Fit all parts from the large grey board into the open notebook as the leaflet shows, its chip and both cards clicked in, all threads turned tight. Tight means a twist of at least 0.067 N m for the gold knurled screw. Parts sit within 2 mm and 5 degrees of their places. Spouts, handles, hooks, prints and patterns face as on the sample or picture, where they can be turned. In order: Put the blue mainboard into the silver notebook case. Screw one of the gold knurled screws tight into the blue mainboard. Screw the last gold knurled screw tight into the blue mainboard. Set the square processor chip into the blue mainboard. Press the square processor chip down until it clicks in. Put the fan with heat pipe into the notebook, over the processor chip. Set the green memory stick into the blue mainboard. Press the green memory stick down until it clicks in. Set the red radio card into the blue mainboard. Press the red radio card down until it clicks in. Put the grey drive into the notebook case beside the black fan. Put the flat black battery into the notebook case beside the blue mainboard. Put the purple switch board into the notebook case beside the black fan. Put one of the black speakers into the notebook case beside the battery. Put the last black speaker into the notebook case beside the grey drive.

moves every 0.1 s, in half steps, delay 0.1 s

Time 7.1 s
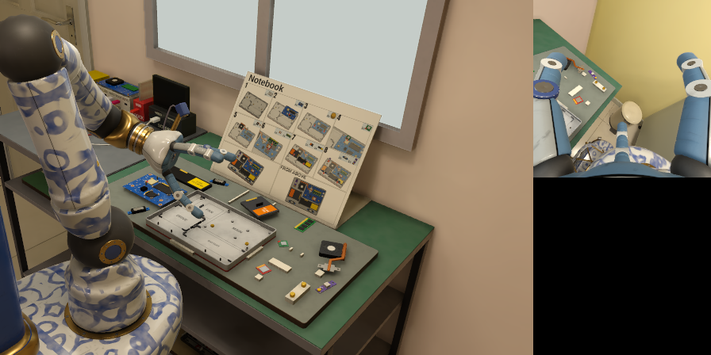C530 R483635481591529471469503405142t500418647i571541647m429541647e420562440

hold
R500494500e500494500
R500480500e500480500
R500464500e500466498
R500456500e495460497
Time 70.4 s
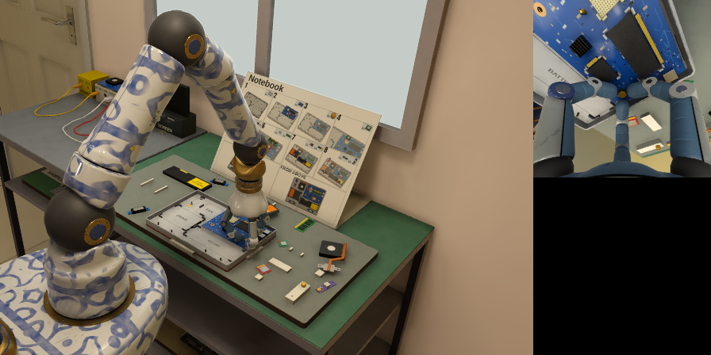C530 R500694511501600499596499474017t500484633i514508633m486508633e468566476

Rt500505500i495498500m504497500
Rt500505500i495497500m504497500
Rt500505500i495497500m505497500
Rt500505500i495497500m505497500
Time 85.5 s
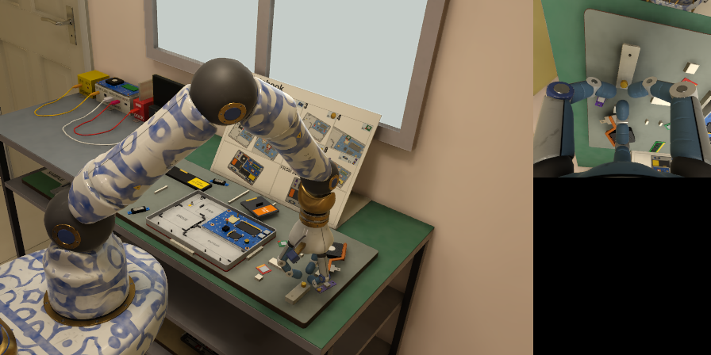C530 R533690476499600500448500585018t500483632i515508633m486509633e490572435

R496524501
R498520502
R500514500
R500508500
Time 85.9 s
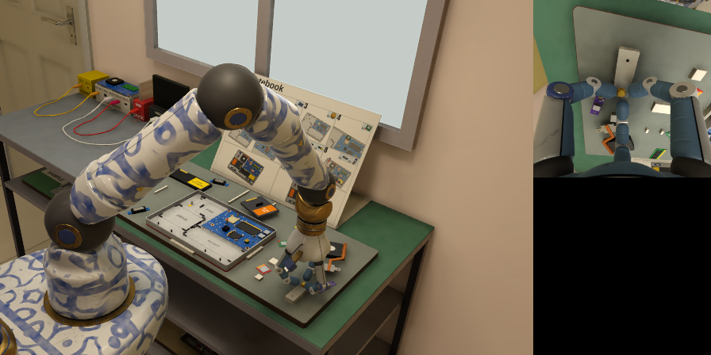C530 R532695476499600501448499585018t500483632i515508633m486509633e492574436

R500502500
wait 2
Rt500505501i495498500m504497500
hold
Rt500505500i495498500m505497500
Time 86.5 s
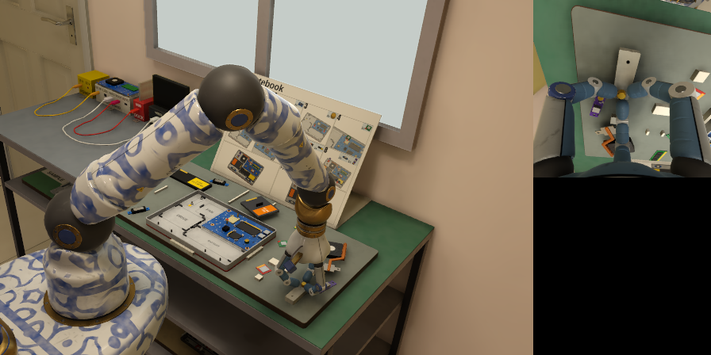C530 R532696476499600501448499585013t500486633i513507633m487508633e493575436

Rt500505500i495497500m505497500
Rt500500499i499499499m501499499
Rt500503497i495497496m505497496
Rt500506494i492495492m509495492
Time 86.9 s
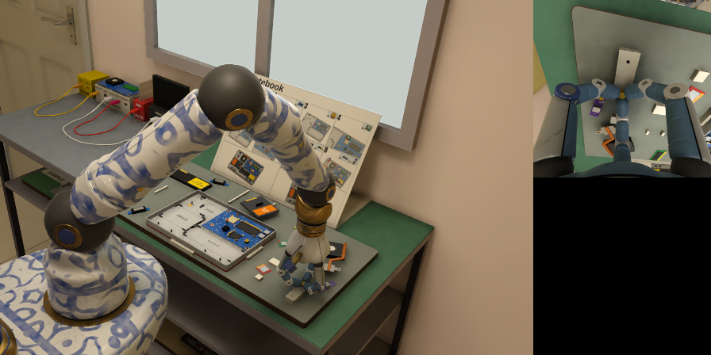C530 R532696476499600501448499585008t500488633i510506633m490506634e493574436

Rt500508494i490494491m511494491
Rt500507495
Rt500507496i491495493m510495493
R500496500
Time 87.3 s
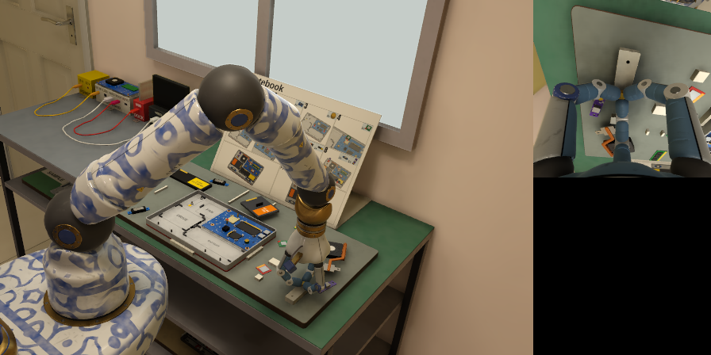C530 R532696476499600501448499585006t500489632i509505632m491505632e493575436

R500492500
R500490500
R500488500
R500486500
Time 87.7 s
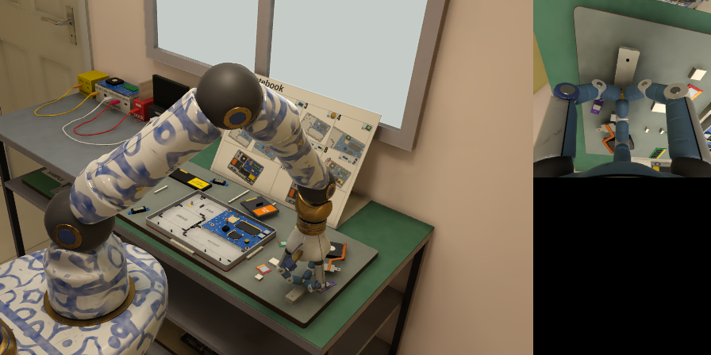C530 R532694476499600501448499585006t500489632i509505632m491505632e492574436

R500484500
R500486500
hold
hold
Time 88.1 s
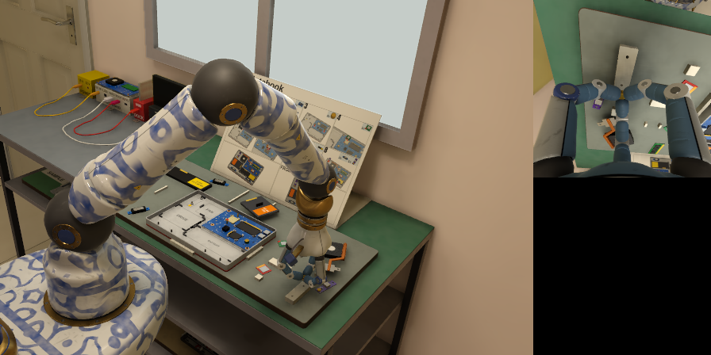C530 R532691476499600501448499585006t500489632i509505632m491505632e490572436

R500500500
hold
R496494503500496500500
R488482510500486500500
R470478528500466500500
R450484549500440500500e491490506
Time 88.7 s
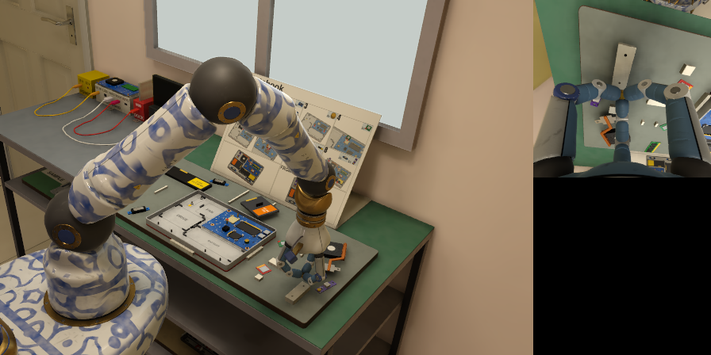C530 R531689477499600501443499582006t500489632i509505632m491505632e489571435

R434492566500420500500e496496511
R426498574500410500500e501500518
R420500577500406500500
R420500577500404502500
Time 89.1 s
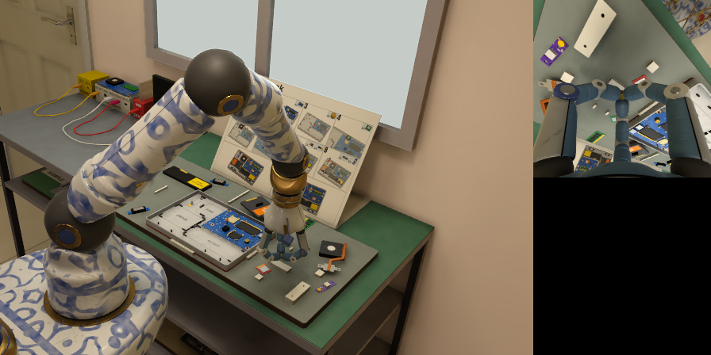C530 R517687490500600500408500539006t500489632i509505632m491505632e488570438

R422500575500406502500
R422500575500406500500
R420500577500406500500
R420500577500406502500
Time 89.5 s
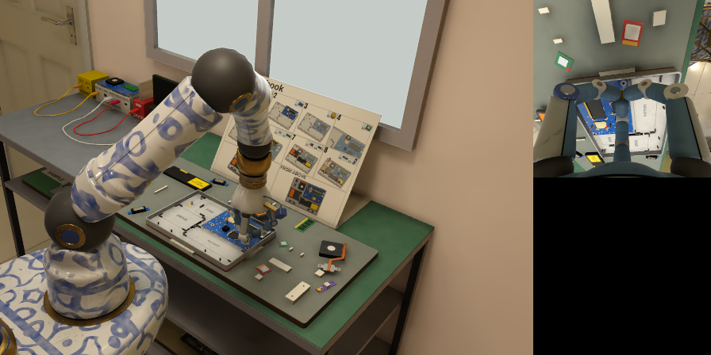C530 R500687507500600500406500467005t500489632i509505632m491505632e490572446

R423502572500410502500e522534547
R429508567500416502500
R446518552500436502500
R469528530502464500500
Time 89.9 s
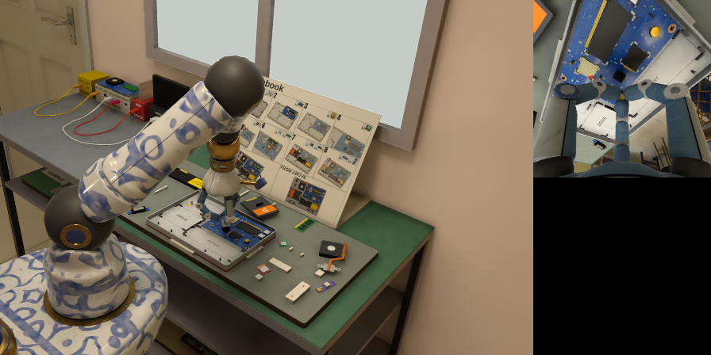C530 R482688522500600499449499414005t500489632i509505632m491505632e494578457

R488524510502486500500
hold
R500502500
R502500500500500500500
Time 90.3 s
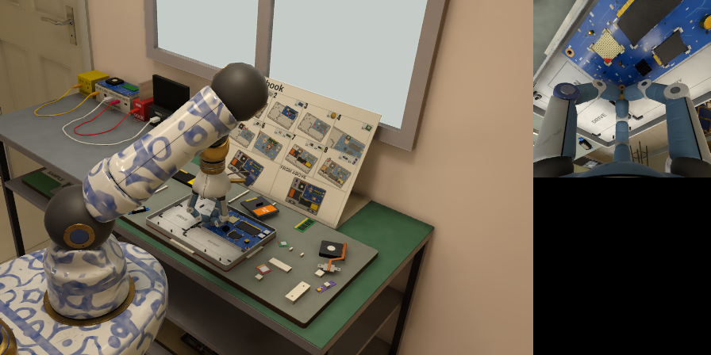C530 R478692526500600499465499407005t500489632i509505632m491505632e495582463

hold
hold
R502502500
R502504502502502502500
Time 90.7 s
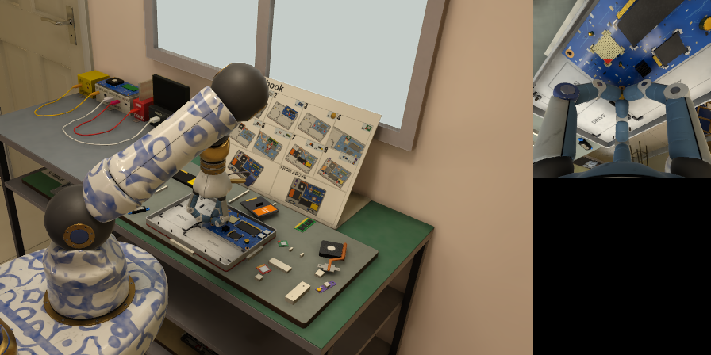C530 R478692526500600499465499406005t500489632i509505632m491505632e495582463

hold
R502500500500500500500
hold
hold
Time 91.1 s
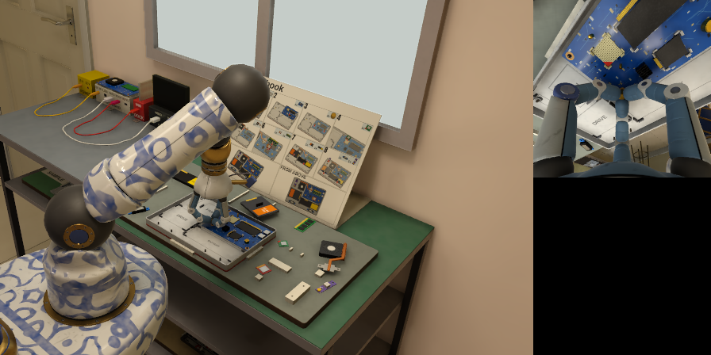C530 R479693526499600500464499407005t500489632i509505632m491505632e496583462

R500500498
R498502498500502500500
hold
R500504500
hold
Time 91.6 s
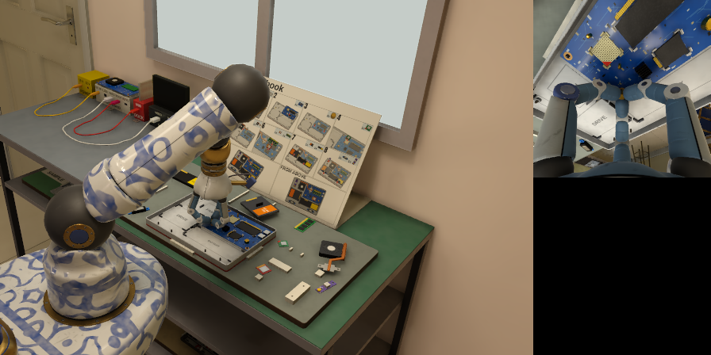C530 R479693526499600500463499407005t500489632i509505632m491505632e495583462

R500502500
Ri491494493m510494492
R498500498
R500500498
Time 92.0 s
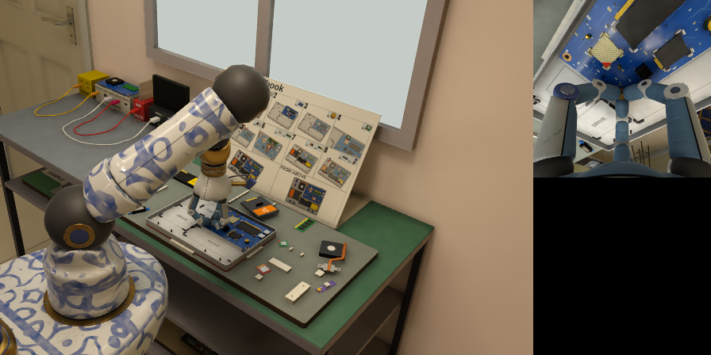C530 R479694526499600500463499407005t500489632i509505632m491505632e496583463

hold
hold
R502500500
hold
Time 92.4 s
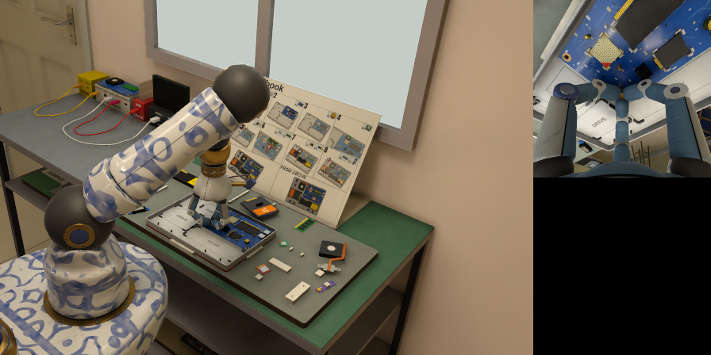C530 R479694526499600500463499407005t500489632i509505632m491505632e496583463

R500500502
hold
R498500500
hold
hold
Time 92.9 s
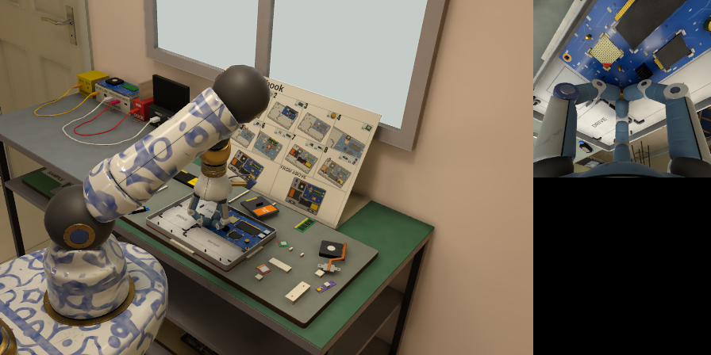C530 R479694526499600500463499407005t500489632i509505632m491505632e496583463

hold
R500502500
hold
hold
R500498500500544498500
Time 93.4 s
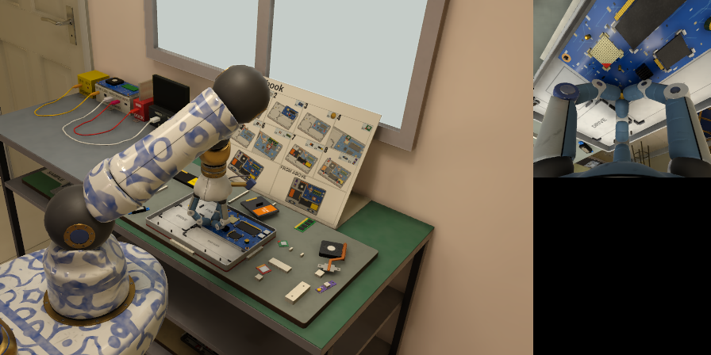C530 R479695526499600500463499407005t500489632i509505632m491505632e496583463

R500498500499590496500
R500498500501604494500
R500498500503604493500
R500498500503604495500e465476518
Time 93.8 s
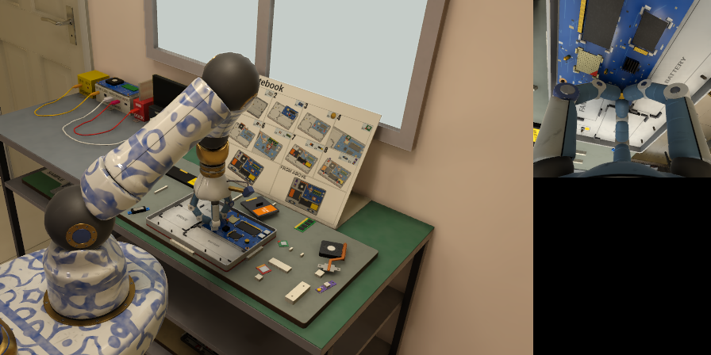C530 R479695526502600499421501439005t500489632i509505632m491505632e490578466

R500498500505604495500
R500498500505604495500
R500498500506604497500
R500498500506604497500
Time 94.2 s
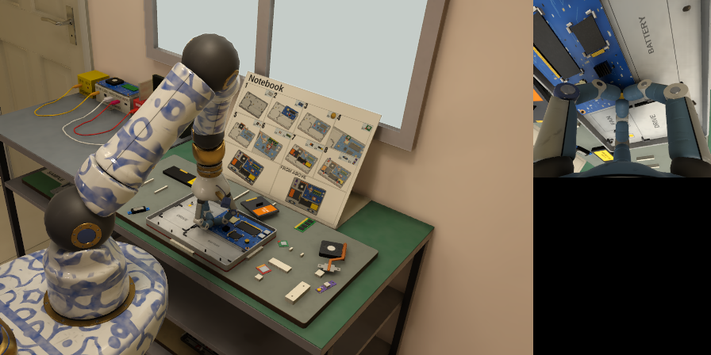C530 R479695526505600500401505515005t500489632i509505632m491505632e481573471

R500498500506604499500
R500498500508604499500
R500498500508604499500
R500498500508604501500
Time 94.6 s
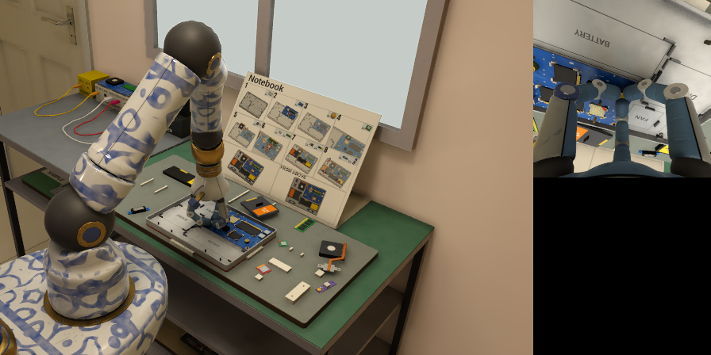C530 R479695526506600500442504582005t500489632i509505632m491505632e473569475

R500498500508604501500e478492512
R500498500506604499500
R500498500506604499500
R500498500508604501500
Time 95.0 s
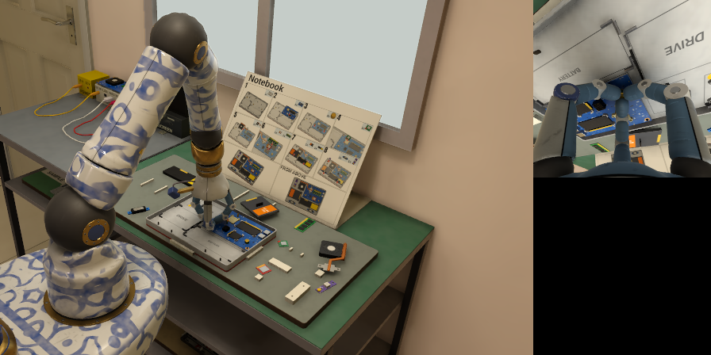C530 R479695526506600500519499598005t500489632i509505632m491505632e467567478

R500498498508602501500
R500498498508602499500
R500498500508604499500
R500498500508604499500
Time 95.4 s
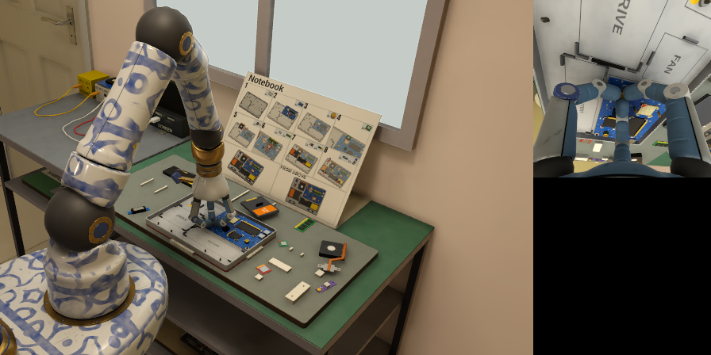C530 R479695526506600500583495555005t500489632i509505632m491505632e461566482

R500498500506602499500
R500498500506604501500
R500498500508604501500e477500510
R500498500508604499500
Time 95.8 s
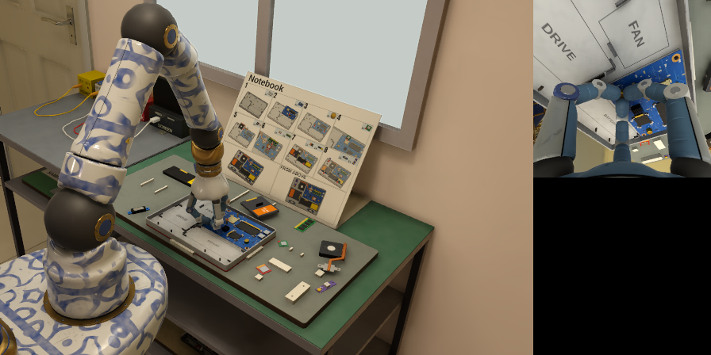C530 R478695527506600500597494478005t500489632i509505632m491505632e454566485

R500498500508602499500
R500498500508604499500
R500498500506604499500
R500498500506604499500e474504513
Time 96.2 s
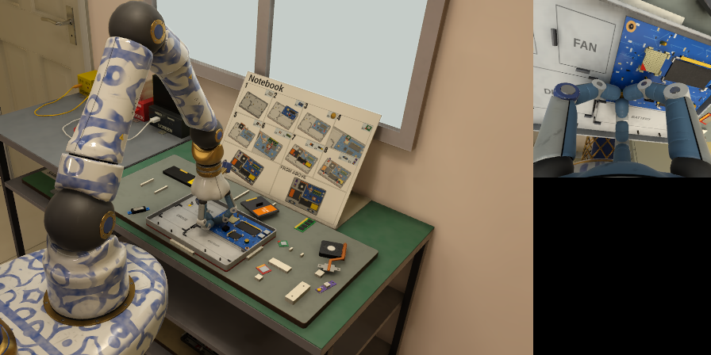C530 R479695527506600500552497414005t500489632i509505632m491505632e448566488

R500498500508604499500
R500498500508602499500
R500498500506596499500e461510519
R500498500504558499500
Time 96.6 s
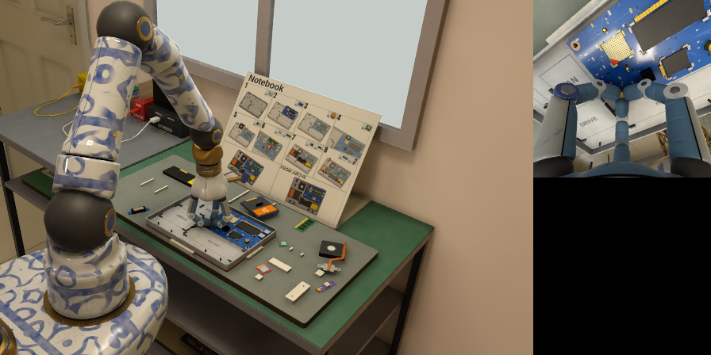C530 R478695527506600500474502403005t500489632i509505632m491505632e442567491

R500498500502520500500
hold
hold
Rt500505496i493495495m507495494
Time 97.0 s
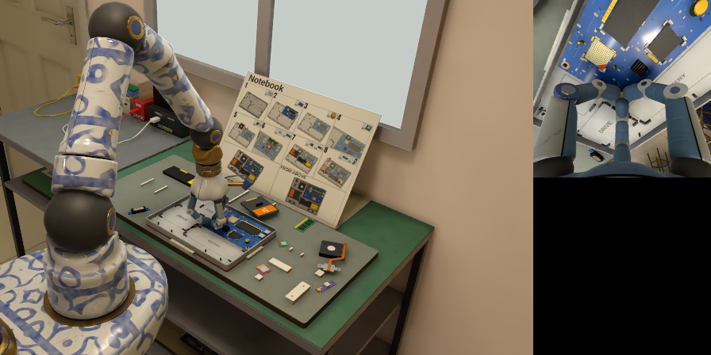C530 R478695526506600500449503414005t500489632i509505632m491505632e439568492

Rt500502499i498498499m502498499
Rt500499500i501500500m499500500
Rt500499500i501501500m499501500
Rt500498500i502501500m498501500
R500500500t500497500i502501500m498501500
Ri503502500m497502500
Rt500498500
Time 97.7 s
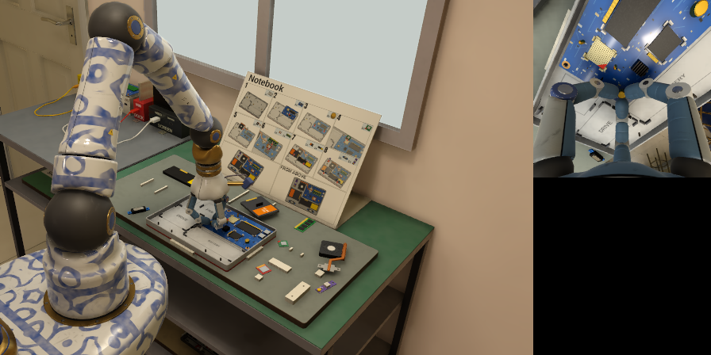C530 R478695527506600500450503414011t500486633i511506632m488507632e439568492

hold
hold
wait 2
R500500500500492500500
R500498500498456500500
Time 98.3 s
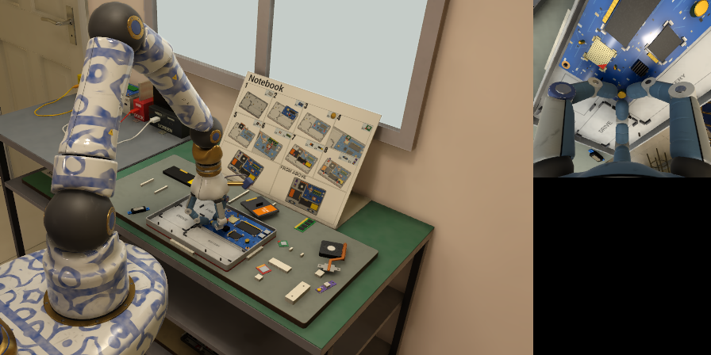C530 R478695527506600500451503413015t500484633i513507632m486508632e439568492

R500496500494418501500
R500496500492400499500
R500496500492396499500
R500498500492396501500
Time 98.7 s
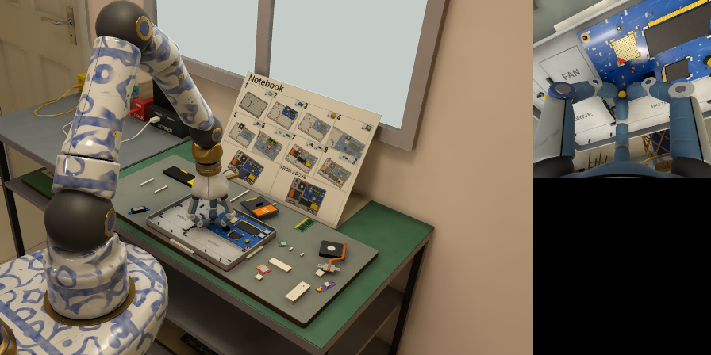C530 R478694527506600500511499401015t500484633i513508632m486508632e443567490

R502498500492396501500
R502500500494396501500
R500500498494396501500
R500500498492396499500
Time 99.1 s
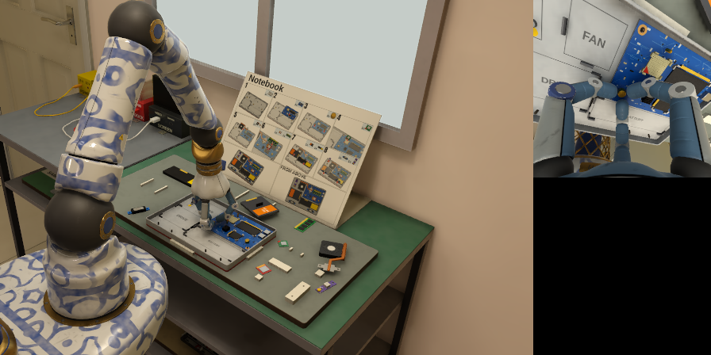C530 R479694527506600500579495439015t500484633i513508632m486508632e449566487

R500500500492396499500
R500498502492396501500
R500498500492398501500
R500500500492396501500
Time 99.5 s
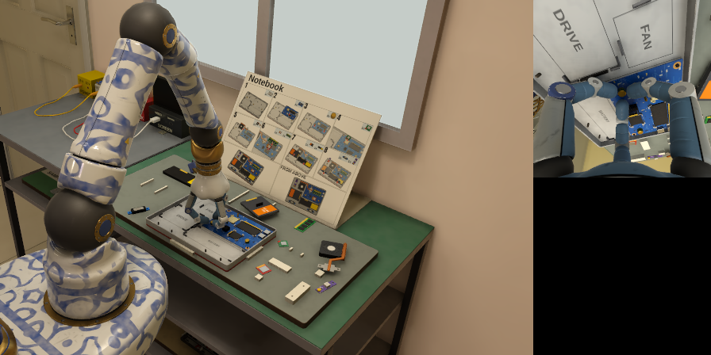C530 R479694527506600500599494515015t500484633i513508632m486508632e455565484

R500500500492396501500
R500500498492396501500
R500500498494396501500
R500500500494396501500
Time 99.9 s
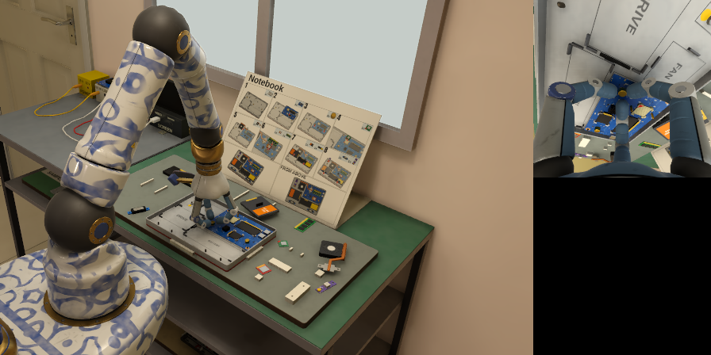C530 R479694526506600500557497582015t500484633i513508632m486508632e461566481

R500500500492396499500
R500500500492396499500e534508484
R500500500492396501500
R502500500492396501500
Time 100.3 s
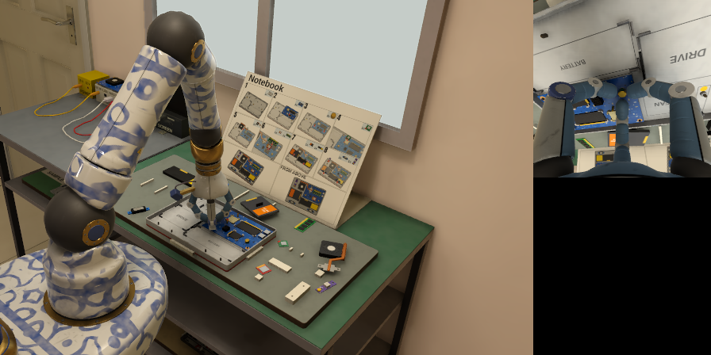C530 R479694526506600500480502598015t500484633i513508632m486508632e467567477

R500500500492396501500
R500500500494396499500
R500500500494396499500
R498500500492396501500
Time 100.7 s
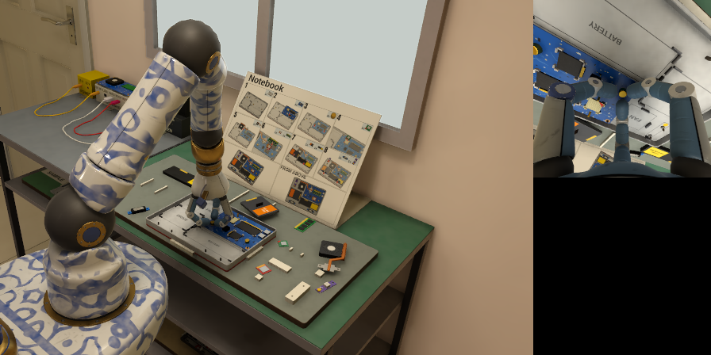C530 R479694526507600500416506554015t500484633i513508632m486508632e474569474

R500500500492396501500
R500500498494398499500
R500500498494396499500e535518482
R500500500492396501500
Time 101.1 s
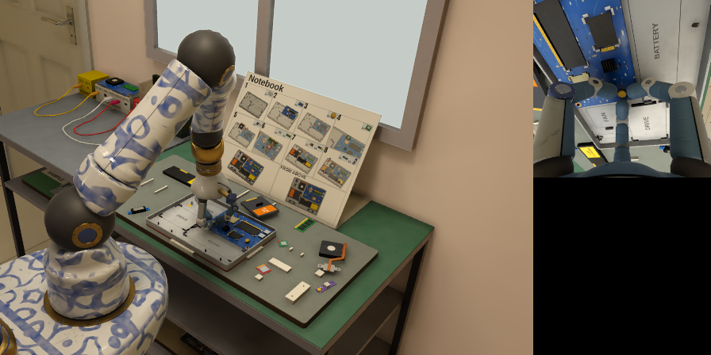C530 R479694526507600500403506476015t500484633i513508632m486508632e480572471

R502502500492396501500
R500504500492396499500
R498502500494404499500
R500502500496440501500
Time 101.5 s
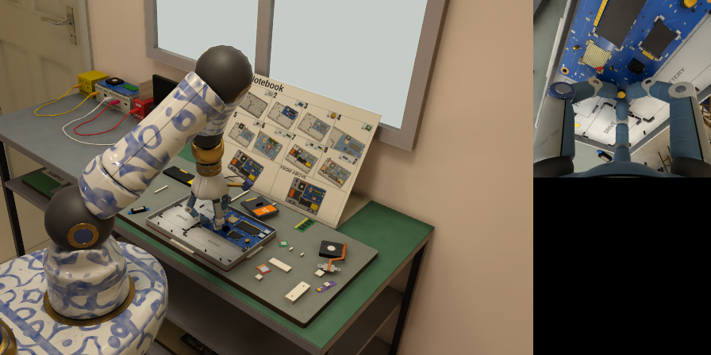C530 R479694526507600499449503414015t500484633i513508632m486508632e488577468

R500500498498480500500
hold
R500500500
Rt500503500i498499500m502499500
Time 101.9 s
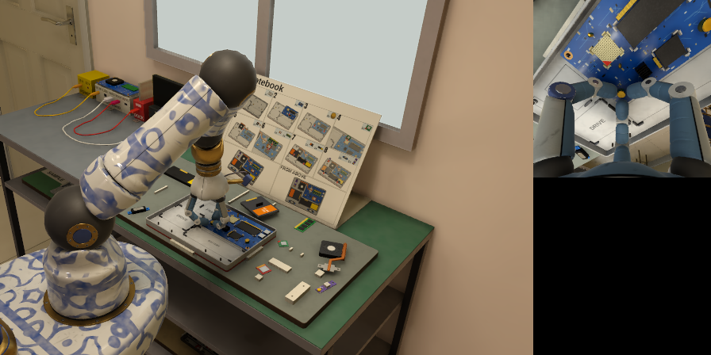C530 R479694526507600499465502406015t500484633i513508632m486508632e490579467

Rt500506500i496498500m504498500
Rm504498500
Rt500500499i496498500m504497500
Rt500499499i496498500m500499500
Rt500503498i498499498m502498498
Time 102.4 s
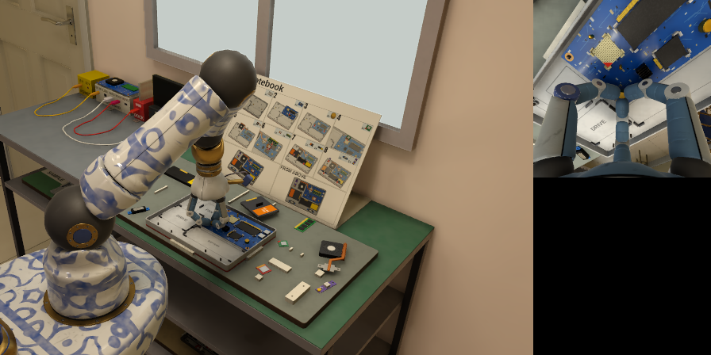C530 R479694526507600499465502406008t500488633i510506633m490506633e490579467

Rt500507497i494497495m506496495
Ri493496494m508496494
Rt500503498i497498497m504498497
hold
R500500500502506500500
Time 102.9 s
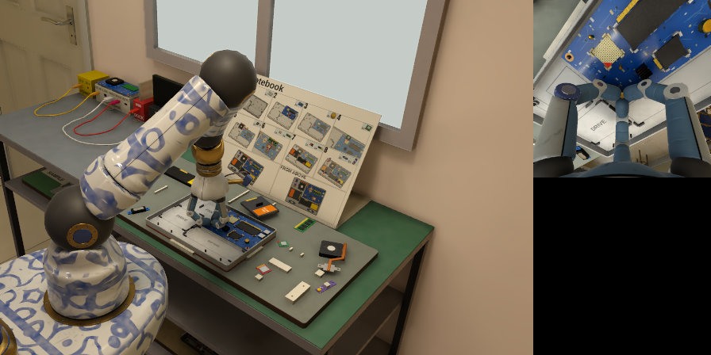C530 R479694526507600499465502406006t500490632i509505632m490506632e490579467

R498500500504544501500
R498500500506584501500
R500500502508602501500e476482512
R500500502508604501500
